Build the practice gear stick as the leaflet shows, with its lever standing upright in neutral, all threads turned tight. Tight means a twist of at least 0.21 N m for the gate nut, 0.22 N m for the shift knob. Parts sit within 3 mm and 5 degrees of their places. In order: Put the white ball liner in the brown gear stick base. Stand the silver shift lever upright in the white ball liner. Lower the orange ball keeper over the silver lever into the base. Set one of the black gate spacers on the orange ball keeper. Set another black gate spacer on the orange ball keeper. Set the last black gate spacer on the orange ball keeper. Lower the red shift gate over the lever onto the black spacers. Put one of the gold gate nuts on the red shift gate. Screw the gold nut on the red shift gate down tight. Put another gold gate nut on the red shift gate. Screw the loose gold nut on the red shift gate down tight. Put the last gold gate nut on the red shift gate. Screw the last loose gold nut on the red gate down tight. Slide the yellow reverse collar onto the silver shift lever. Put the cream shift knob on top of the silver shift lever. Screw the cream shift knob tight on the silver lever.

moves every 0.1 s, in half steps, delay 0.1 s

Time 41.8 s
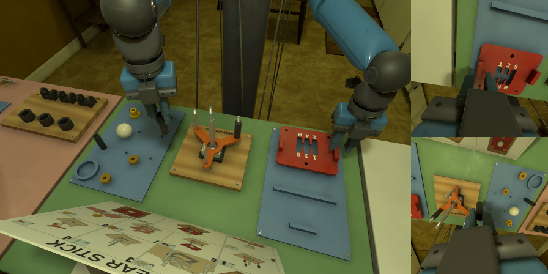C551 R474593338499600500400499491016e467549418 L583628341500600500404501528027e567548417

R585498474499494498500
R569508480500496497500
R550514484
R533516488499498498500
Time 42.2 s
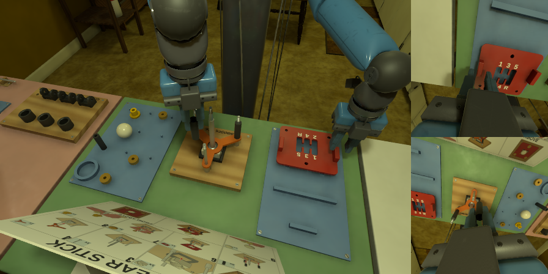C551 R491593333500600500401500487016e472547410 L583628341500600500404501528027e567548417

R516514496
R504508499
hold
hold
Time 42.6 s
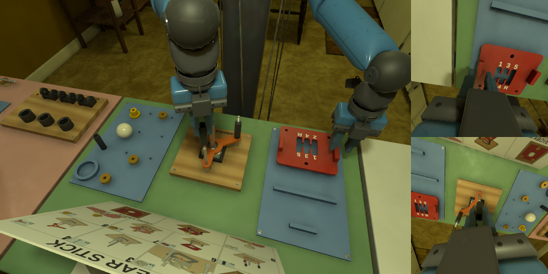C551 R495596332500600500401500486016e473546408 L583628341500600500404501528027e567548417

R500500500
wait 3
R500504500
R503506500
R503508500
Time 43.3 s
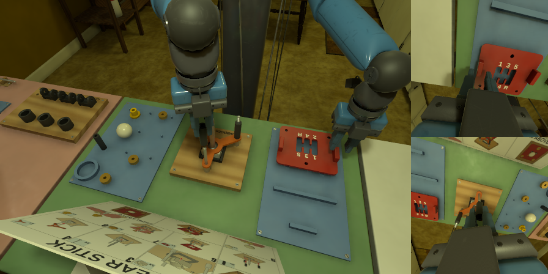C551 R495597332500600500401500486016e473546408 L583628341500600500404500528027e567548417

R500510500
R498510501
R500508500
R500508500
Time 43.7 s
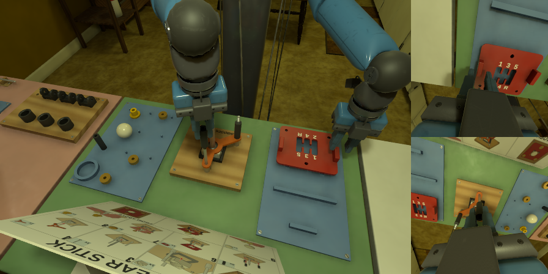C551 R495599332500600500401500486016e473546409 L583628341500600500404500528027e567548417

R500510500
R498510501
R500510500
R500510500
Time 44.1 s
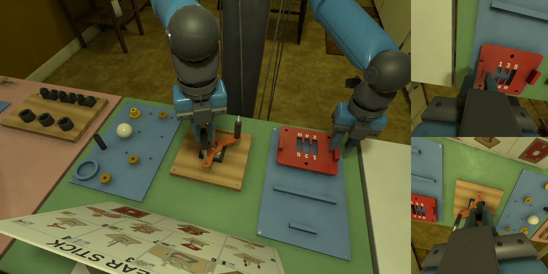C551 R495601332500600500401500486016e473546409 L583628341500600500404500528027e567548417

R500508500
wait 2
R501500502
hold
R500504500
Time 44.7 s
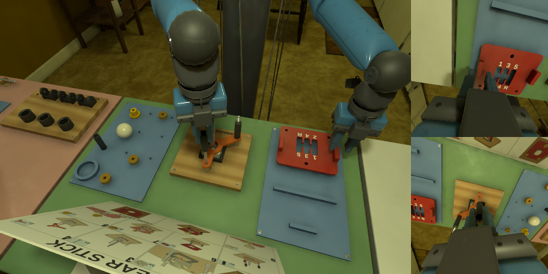C551 R495603332500600500401500486016e473546409 L583628341500600500404500528027e567548417

R500524500
R500546500
R500556500
R500556500500500500514
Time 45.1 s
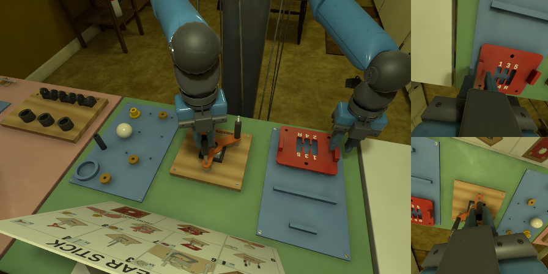C551 R495608332500600500401500486016e473546409 L583628341500600500404500528027e567548417

R500544500
R500526500
R498512501
hold
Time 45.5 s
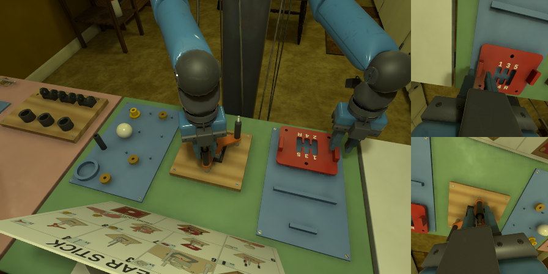C551 R495618332500600500401500486030e473546408 L583628341500600500404500528027e567548417

hold
hold
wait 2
R502482499
R500464500
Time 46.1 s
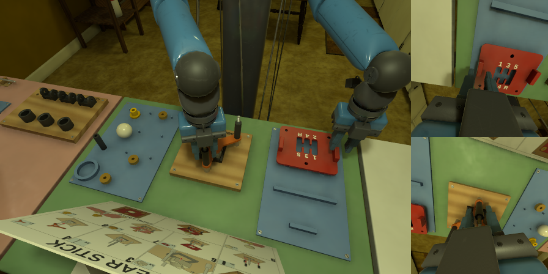C551 R495618332500600500401500486030e473546408 L583628341500600500404500528027e567548417

R492450503
R485440506
R468436511500502500500
R450440516501504502500
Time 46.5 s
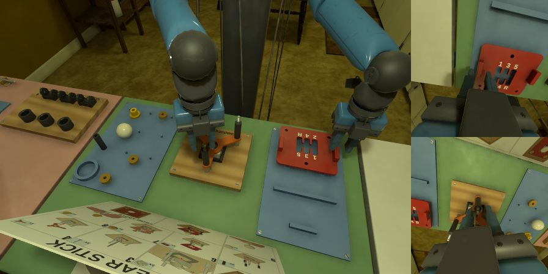C551 R493608332500600500401500486030e472547410 L583628341500600500404500528027e567548417

R431454520501506502500
R414474525500508500500
R402496529500510500500
R395512532501510502500
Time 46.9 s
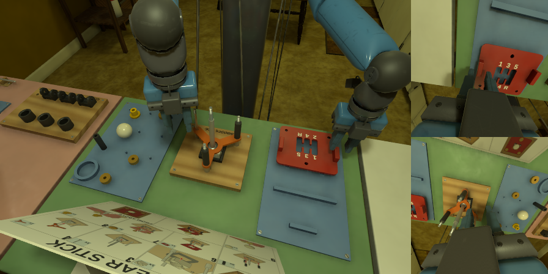C551 R479598337500600499400500490030e468548416 L583628341500600500404500528027e567548417

R393522533501508502500
R395530532501510502500
R395538532501510502500
R396542530500510500500
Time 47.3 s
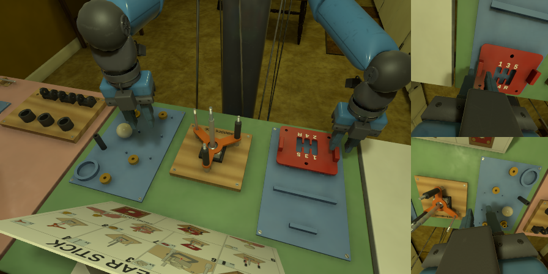C551 R456602344500600500400500498030e465549423 L583628341500600500404500528027e567548417

R397544532498510501500
R399544531500510503500
R405546529501508502500
R413544526501508502500
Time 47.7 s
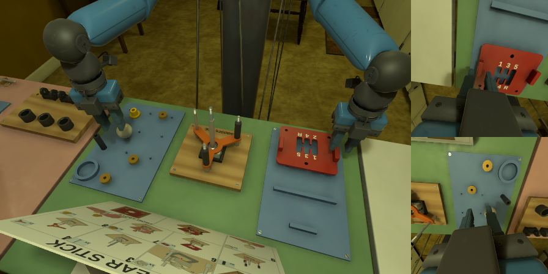C551 R433611350501600500400501505030e463549425 L583628341500600500404500528027e567548417

R428540520500508503500
R445532515
R464524511500502503500
R480518507501502502500
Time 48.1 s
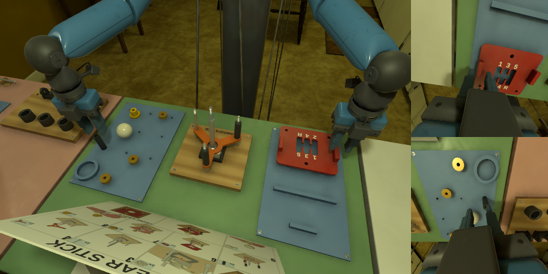C551 R417620355501600500400501510030e460549422 L583628341500600500404500528027e567548417

R490510503
hold
R500498500
hold
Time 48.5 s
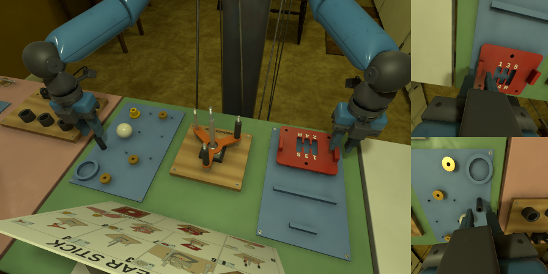C551 R415623356500600500401500511030e459549421 L583628341500600500404500528027e567548417

hold
R500518500
R499534498500502500500
R499532498
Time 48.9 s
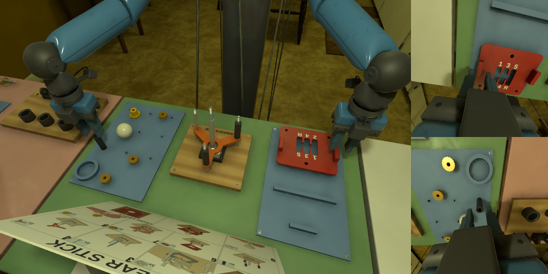C551 R415624356500600500401500511030e459549421 L583628341500600500404500528027e567548417

R500526500500500500478
R501516502
R500506500
R500502500
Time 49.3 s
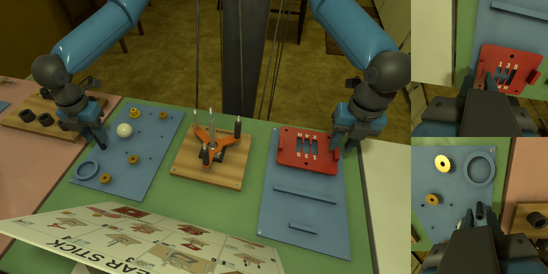C551 R415630356500600500401500511030e458548419 L583628341500600500404501528027e567548417

hold
hold
hold
hold
R500482500
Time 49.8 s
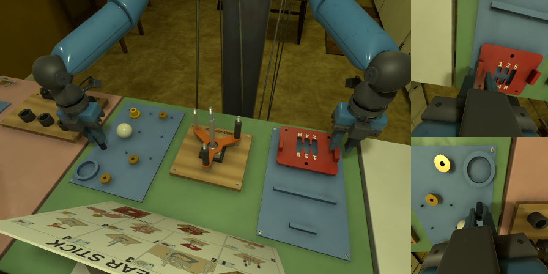C551 R415630356500600500401500511017e457548419 L583628341500600500404500528027e567548417

R503462500500502500500
R514446502500504500500
R527438503500504500500
R545428504500504500500
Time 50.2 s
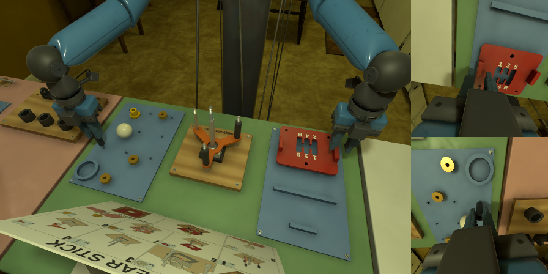C551 R416623356500600500401500513017e459549421 L583628341500600500404501528027e567548417

R563422506500504500500
R583428506499506498500
R600438509500508497500
R610446509502508499500
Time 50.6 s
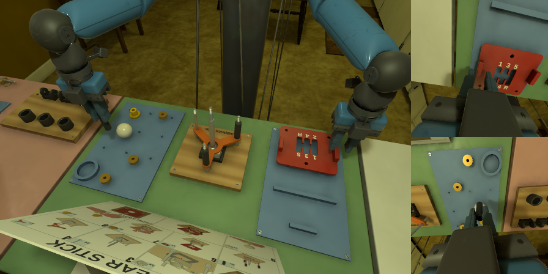C551 R429607357499600499401499517017e465550429 L583628341500600500404501528027e567548417

R615452509502506499500
R616458510500506497500
R617462509500506497500
R617472509500506497500
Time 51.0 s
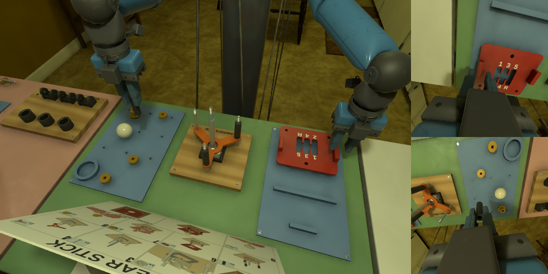C551 R454596359499600500402499522017e467550437 L583628341500600500404501528027e567548417

R615484509500508497500
R602498508
R583508506499504498500
R562516504499504498500
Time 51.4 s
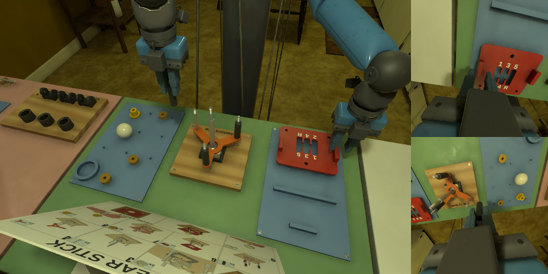C551 R478592361499600500404499526017e465549438 L583628341500600500404501528027e567548417

R544518503500504497500
R524514502
R508510501
hold
